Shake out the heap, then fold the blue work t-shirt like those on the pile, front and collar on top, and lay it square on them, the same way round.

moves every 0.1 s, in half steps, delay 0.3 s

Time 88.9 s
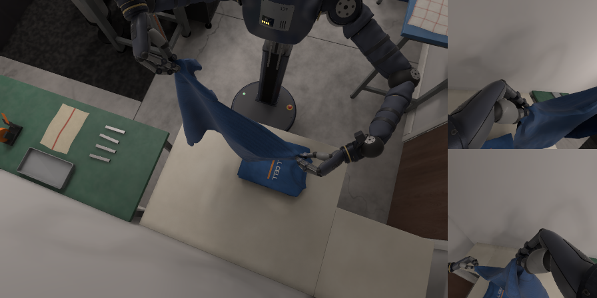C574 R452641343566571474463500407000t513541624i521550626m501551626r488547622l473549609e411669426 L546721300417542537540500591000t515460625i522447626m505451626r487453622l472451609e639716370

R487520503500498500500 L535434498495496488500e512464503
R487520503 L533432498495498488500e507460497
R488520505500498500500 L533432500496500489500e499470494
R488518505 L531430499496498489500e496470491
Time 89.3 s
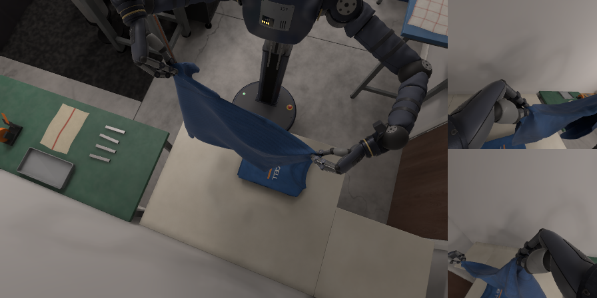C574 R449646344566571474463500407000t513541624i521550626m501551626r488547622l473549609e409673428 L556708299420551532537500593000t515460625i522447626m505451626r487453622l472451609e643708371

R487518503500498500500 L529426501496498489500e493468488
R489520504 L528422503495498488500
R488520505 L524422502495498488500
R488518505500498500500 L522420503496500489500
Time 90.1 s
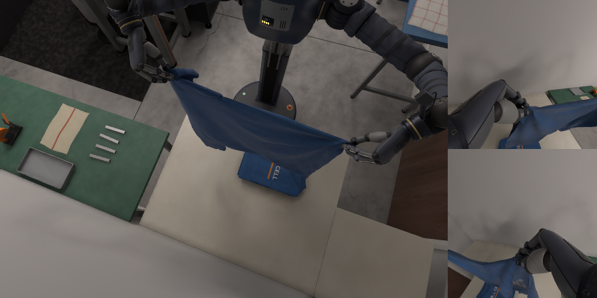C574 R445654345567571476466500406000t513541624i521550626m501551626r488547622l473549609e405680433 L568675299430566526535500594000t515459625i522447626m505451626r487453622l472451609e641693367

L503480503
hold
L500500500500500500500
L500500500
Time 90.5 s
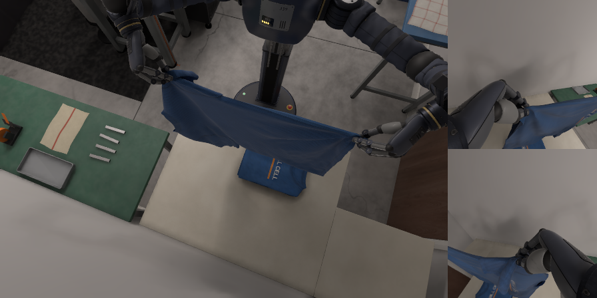C574 R443657346567570476466500406000t513541624i521550626m501551626r488547622l473549609e404682434 L570665300433570524534500594000t515459625i522447626m505451626r487453622l472451609e637687364

hold
hold
hold
hold
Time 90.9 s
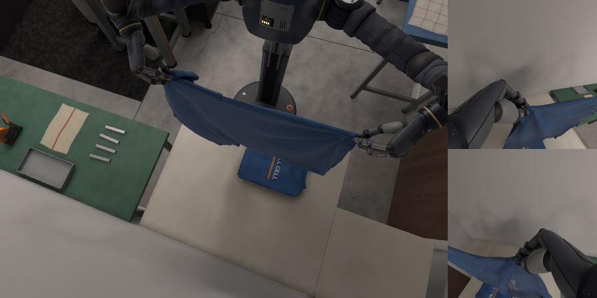C574 R443657346567571476466500406000t513541624i521550626m501551626r488547622l473549609e404682434 L570665300433570524534500594000t515459625i522447626m505451626r487453622l472451609e636687363

hold
hold
hold
hold
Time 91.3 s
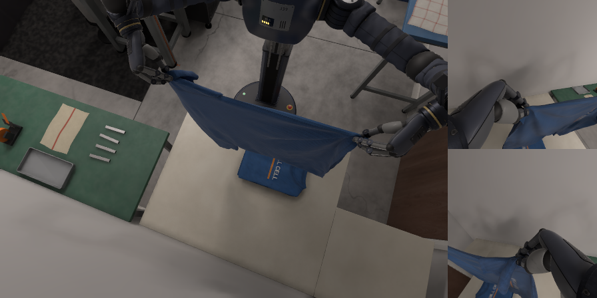C574 R443657346567571476466500406000t513541624i521550626m501551626r488547622l473549609e404682434 L570665300433570524534500594000t515459625i522447626m505451626r487453622l472451609e636687363

hold
hold
hold
R496466491e512472484 L498466489
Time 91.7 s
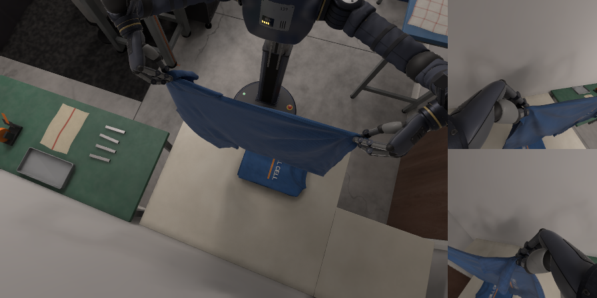C574 R443657346567571476466500406000t513541624i521550626m501551626r488547622l473549609e404682434 L570665300433570524534500594000t515459625i522447626m505451626r487453622l472451609e636687363

R493448486e518460477 L498448483
R500520508e490512518 L503520505
R510592529 L510590529
R502520511 L504520511
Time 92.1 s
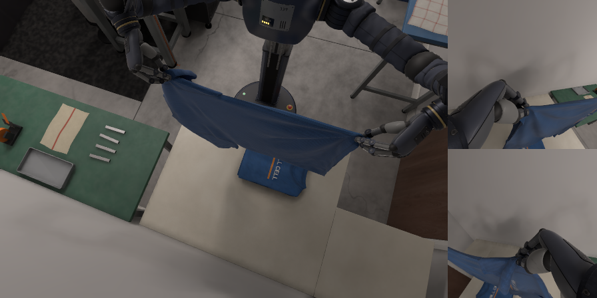C574 R443652345567570476467500406000t513541624i521550626m501551626r488547622l473549609e405680433 L570660298433570524534501594000t515459625i522447626m505451626r487453622l472451609e634685362

R493420484 L496424483
R499480496 L497484495
R507582516 L504580517
R500522502 L503522505e516508512
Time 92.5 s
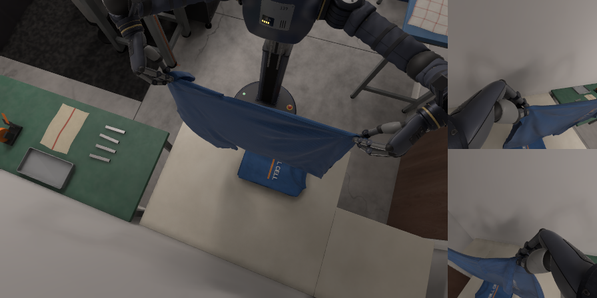C574 R443656346567570476466500406000t513541624i521550626m501551626r488547622l473549609e403683436 L571663300433570524534501594000t515459625i522447626m505451626r487453622l472451609e638688364

R493422484e526448461 L495422485
R500480502e502482499 L500480500
R509582525 L509584525
R504554517 L508556518
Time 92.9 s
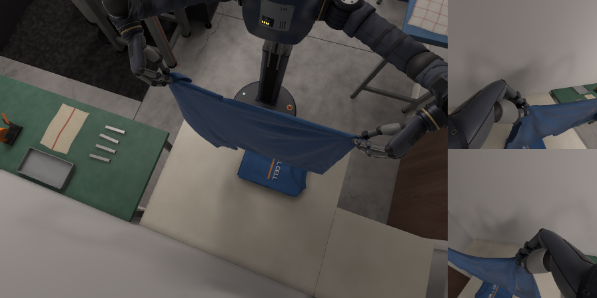C574 R443656345567570476466500406000t513541624i521550626m501551626r488547622l473549609e403684435 L571663299433570524534501594000t515459625i522447626m505451626r487453622l472451609e638688364

R497472497 L500474498
R494460490 L498460489
R496488493 L498488491
hold
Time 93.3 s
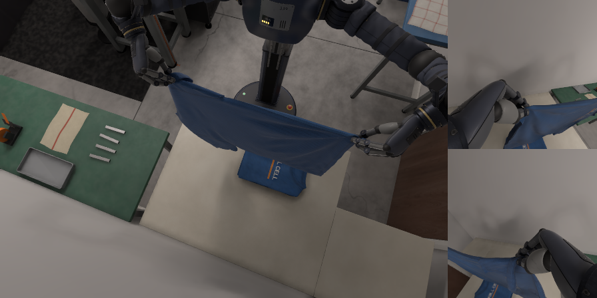C574 R443660347567570476466500406000t513541624i521550626m501551626r488547622l473549609e402685438 L571668301433570524534501594000t515459625i522447626m505451626r487453622l472451609e640689366

hold
hold
hold
hold
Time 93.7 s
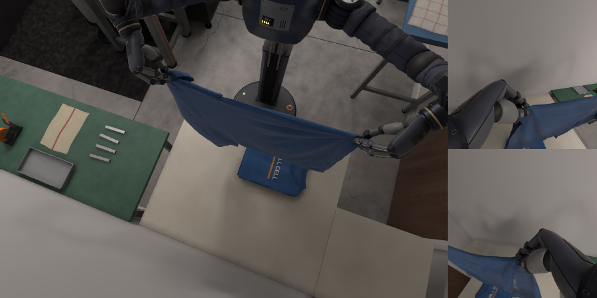C574 R442657346567571476466500406000t513541624i521550626m501551626r488547622l473549609e404682435 L571665299433570524534500594000t515459625i522447626m505451626r487453622l472451609e637686364

R499502498
hold
hold
hold
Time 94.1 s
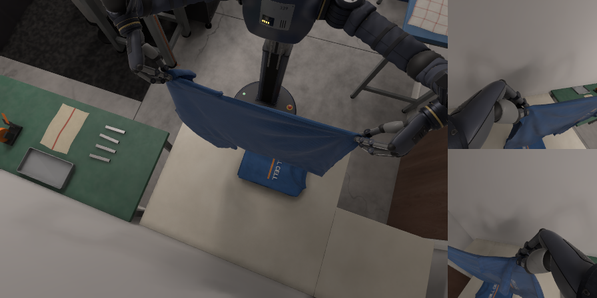C574 R443657346567571476466500406000t513541624i521550626m501551626r488547622l473549609e404682435 L571664300433570524534500594000t515459625i522447626m505451626r487453622l472451609e637686364

hold
hold
hold
hold
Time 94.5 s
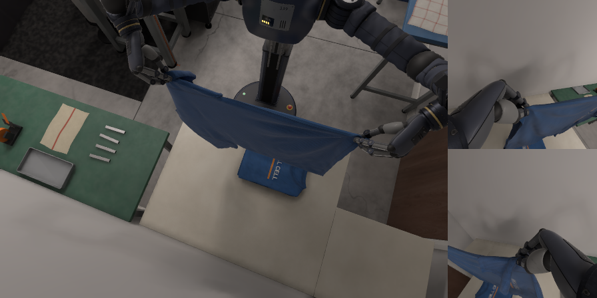C574 R442657346567571476466500406000t513541624i521550626m501551626r488547622l473549609e404682435 L571664299433570524534500594000t515459625i522447626m505451626r487453622l472451609e637686364

hold
hold
hold
hold
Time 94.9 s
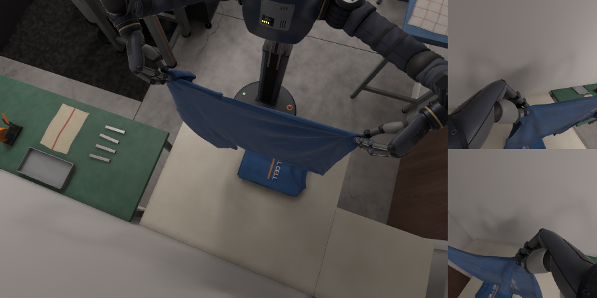C574 R442657346567571476466500406000t513541624i521550626m501551626r488547622l473549609e404682435 L571664299433570524534500594000t515459625i522447626m505451626r487453622l472451609e637686364

hold
hold
hold
hold
hold
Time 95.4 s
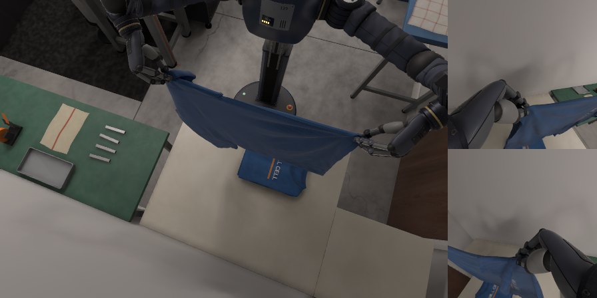C574 R442657346567571476466500406000t513541624i521550626m501551626r488547622l473549609e404682435 L571664300433570524534500594000t515459625i522447626m505451626r487453622l472451609e637686364

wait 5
B505500500
B516500500
B530500499
B542500499
B550500499
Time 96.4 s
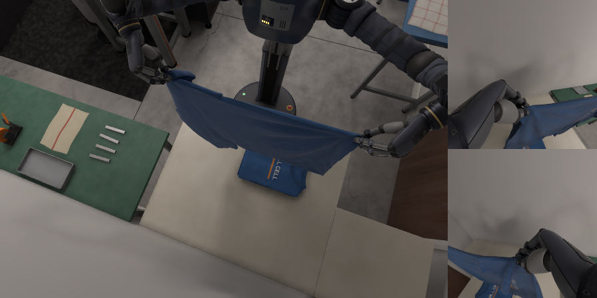C574 R442657346567571476466500406000t513541624i521550626m501551626r488547622l473549609e403682434 L571664299433570524534501594000t515459625i522447626m505451626r487453622l472451609e636686363

B553500500
B552500500
B547500500
B537500499
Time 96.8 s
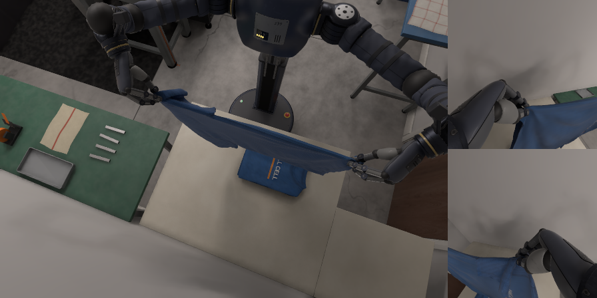C574 R435657327567571476466500406000t513541624i521550626m501551626r488547622l473549609e397682419 L563665280433570524534500594000t515459625i522447626m505451626r487453622l472451609e631686347

B524500499
hold
hold
hold
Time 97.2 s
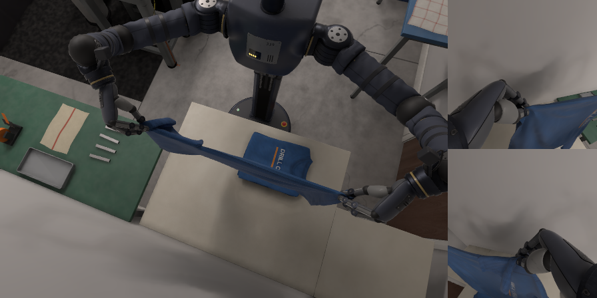C574 R428658308567571477466501406000t513541624i521550626m501551626r488547622l473549609e390682400 L556665261433570524534500594000t515459625i522447626m505451626r487453622l472451609e623686328

hold
hold
hold
hold
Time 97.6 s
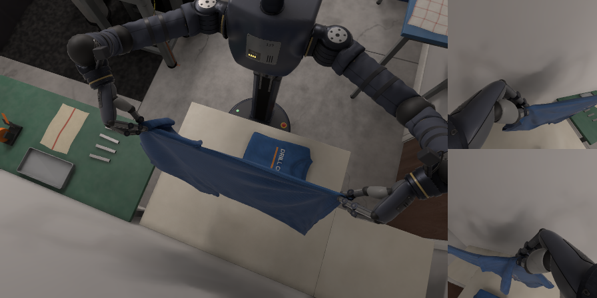C574 R428657309567571476466500406000t513541624i521550626m501551626r488547622l473549609e389682397 L557664262433570524534500594000t515459625i522447626m505451626r487453622l472451609e622686325

hold
hold
hold
hold
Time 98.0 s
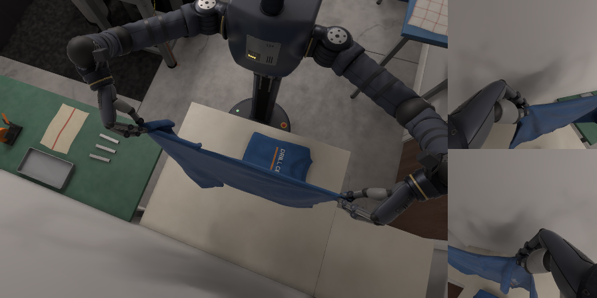C574 R428658308567571476466500406000t513541624i521550626m501551626r488547622l473549609e389682398 L556665261433570524534500594000t515459625i522447626m505451626r487453622l472451609e622686325

hold
hold
hold
hold
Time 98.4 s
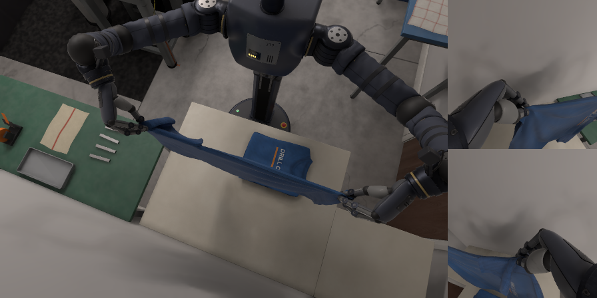C574 R428657309567571476466500406000t513541624i521550626m501551626r488547622l473549609e389682398 L557664262433570524534500594000t515459625i522447626m505451626r487453622l472451609e622686325

hold
hold
hold
hold
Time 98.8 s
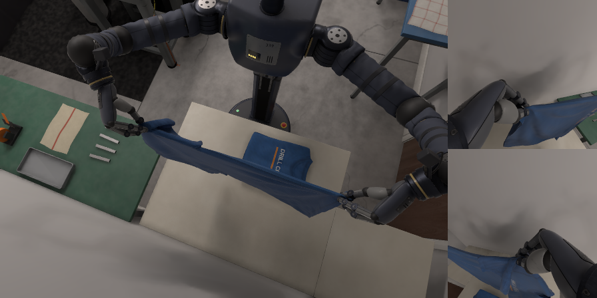C574 R428657308567571476466500406000t513541624i521550626m501551626r488547622l473549609e389682398 L556665261433570524534500594000t515459625i522447626m505451626r487453622l472451609e622686325

hold
hold
hold
hold
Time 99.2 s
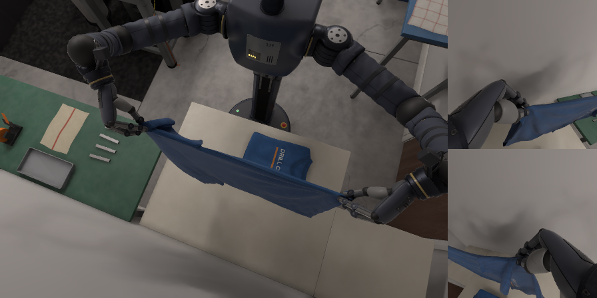C574 R428657308567571476466500406000t513541624i521550626m501551626r488547622l473549609e389682398 L556664261433570524534500594000t515459625i522447626m505451626r487453622l472451609e622686325

hold
hold
L500500500
hold
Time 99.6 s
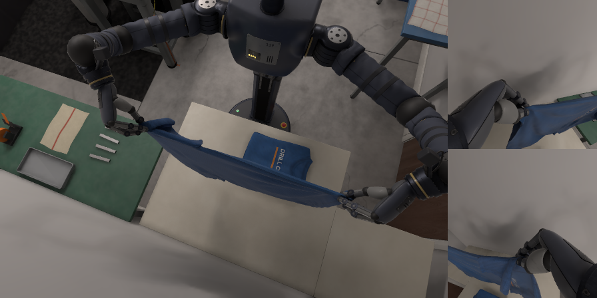C574 R428657308567571476466500406000t513541624i521550626m501551626r488547622l473549609e389682398 L556664262433570524534500594000t515459625i522447626m505451626r487453622l472451609e622686325

hold
hold
hold
hold
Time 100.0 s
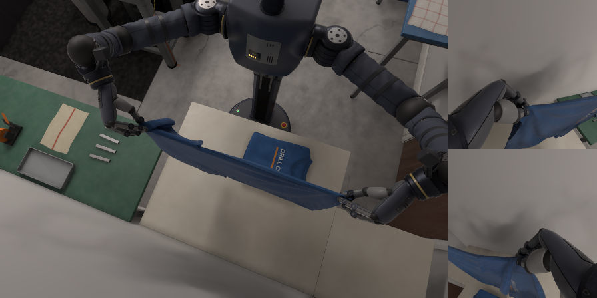C574 R428657308567571476466500406000t513541624i521550626m501551626r488547622l473549609e389682398 L556665261433570524534500594000t515459625i522447626m505451626r487453622l472451609e622686325

hold
hold
hold
hold
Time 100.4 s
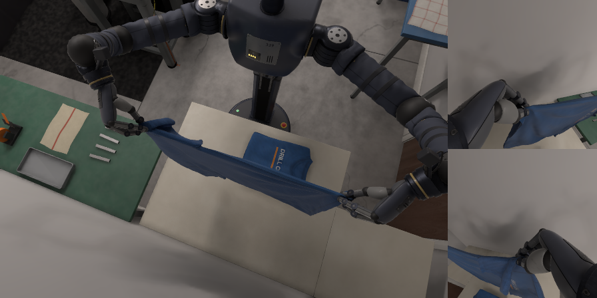C574 R428657308567571476466500406000t513541624i521550626m501551626r488547622l473549609e389682398 L556665262433570524534500594000t515459625i522447626m505451626r487453622l472451609e622686325

hold
R496500493498500501500 L496500493498500501500
R492500484493500503500 L492500484493500503500
R486500472489500504500 L486500472489500504500
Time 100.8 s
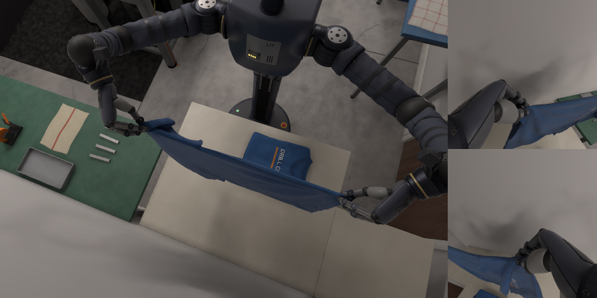C574 R428657308567571476466500406000t513541624i521550626m501551626r488547622l473549609e389682398 L556665261433570524534500594000t515459625i522447626m505451626r487453622l472451609e622686325

R481502460486500505500 L482502461486500505500
R478504456485500505500 L479504456486500505500
R478506454484500507500 L478506454484498507500
R476506453484502507500 L478506454482498506500
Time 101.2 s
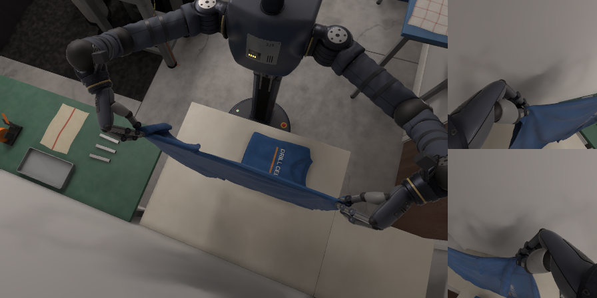C574 R426657304565571472466494406000t513541624i521550626m501551626r488547622l473549609e390683396 L554665257432570520534507594000t515459625i522447626m505451626r487453622l472451609e621687324

R478506456482500506500 L478506456482500506500
R478506456482500506500 L477506458482500506500
R478508456482502506500 L478508456484498507500
R479510456482502506500 L479512456484498507500
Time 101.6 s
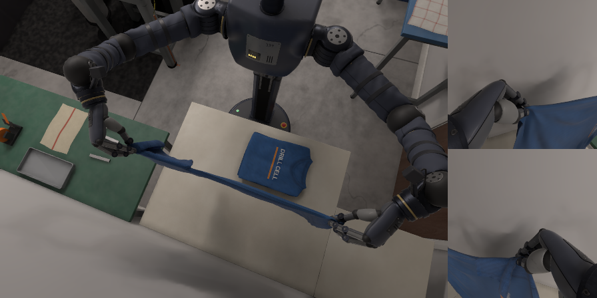C574 R421659293562570464467481408000t513541624i521550626m501551626r488547622l473549609e392685392 L549666246429569511534520592000t515459625i522447626m505451626r487453622l472451609e616689321

R478512456482500506500 L479512456482500506500
R479510456482500506500 L479510456482500506500
R479510458482500506500e510512486 L479512458484498508500
R479512458485500505500e510510484 L479514458484498507500e475508486
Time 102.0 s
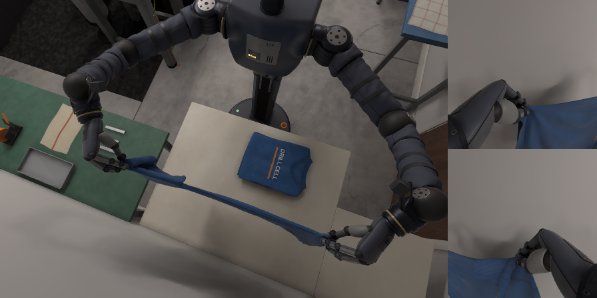C574 R416661282559567454468467411000t513541624i521550626m501551626r488547622l473549609e393688388 L544668236426567502532533589000t515459625i522447626m505451626r487453622l472451609e611691317

R479514458486502505500 L479514458486500505500e468502486
R481518459486502505500 L479516458486500505500e464506487
R479522458485500505500 L481522459486500505500e460508485
R479522458485500505500 L481524459486500505500e460506486
